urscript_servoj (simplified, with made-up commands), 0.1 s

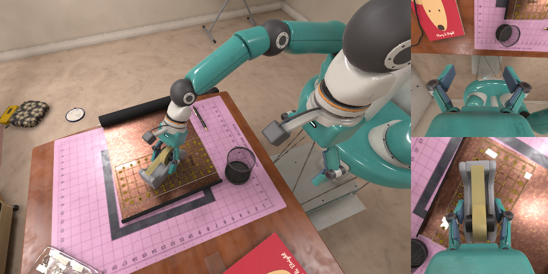R joints -5 70 43 -5 41 -29, 765 -78 800, 44 29 -85, 54 -84 0, 58. L joints -19 31 69 -19 87 21, 524 138 1041, 0 0 -100, 0 -100 0, 96. Torso joints 462. Camera 761 262 1383, -21 -54 -81, -93 36 0
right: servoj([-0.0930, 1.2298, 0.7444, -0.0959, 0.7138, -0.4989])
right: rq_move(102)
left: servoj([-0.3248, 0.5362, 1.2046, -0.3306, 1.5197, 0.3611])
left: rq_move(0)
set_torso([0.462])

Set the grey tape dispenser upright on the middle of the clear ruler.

right: servoj([-0.0903, 1.2303, 0.7572, -0.0947, 0.6985, -0.5032])
right: rq_move(128)
left: servoj([-0.3250, 0.5348, 1.2071, -0.3307, 1.5185, 0.3616])
